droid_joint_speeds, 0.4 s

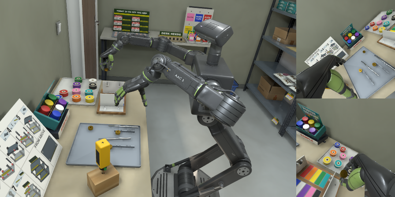R joints 94 44 -83 75 89 -61 27, 631 -212 1032, -5 26 -97, 99 17 -1, 12, tips 15 26 124, 15 63 126, 6 44 66, -10 41 58, -21 41 53. L joints -1 110 28 123 98 -72 43, 393 325 1130, 0 0 -100, -100 0 0, 96, tips 15 12 123, 21 -106 124, 4 -106 125, -13 -107 122, -28 -104 102. Torso joints 388. Base. Camera 303 1178 1652, 2 -87 -50, -99 -8 9

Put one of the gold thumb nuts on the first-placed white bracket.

[-0.20, 0.06, -0.02, 0.08, -0.09, 0.18, 0.01, 1.00, 0.000, 0.000, 0.000, 0.000, 0.000, 0.000, 0.000, 0.000, 0.000, 0.000, 0.000, 0.000, 0.000, 0.000, 0.000, 0.00, 0.00, 0.00, 0.00, 0.00, 0.00, 0.00, 0.00, 0.000, 0.000, 0.000, 0.000, 0.000, 0.000, 0.000, 0.000, 0.000, 0.000, 0.000, 0.000, 0.000, 0.000, 0.000, 0.000, 0.000, 0.000, 0.000]
